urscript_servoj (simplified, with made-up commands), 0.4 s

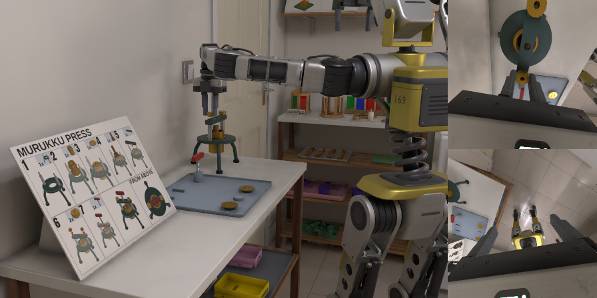R joints 152 5 -124 62 -26 104 -135, 401 -43 504, 0 0 -100, 0 -100 0, 110. L joints 101 61 -97 69 -86 94 146, 498 453 213, 0 0 -100, -67 -74 0, 26. Torso joints 466. Base. Camera -1138 888 486, 93 -28 -23, -29 -96 0
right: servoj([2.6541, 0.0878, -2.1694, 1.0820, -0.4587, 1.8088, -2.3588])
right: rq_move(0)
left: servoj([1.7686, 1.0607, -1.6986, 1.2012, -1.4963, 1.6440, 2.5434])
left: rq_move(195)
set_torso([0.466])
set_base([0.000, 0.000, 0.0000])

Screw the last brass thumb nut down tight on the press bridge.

left: servoj([1.7585, 1.0632, -1.6991, 1.2015, -1.4976, 1.6325, 2.5375])
left: rq_move(254)
set_base([0.000, 0.000, -0.0003])
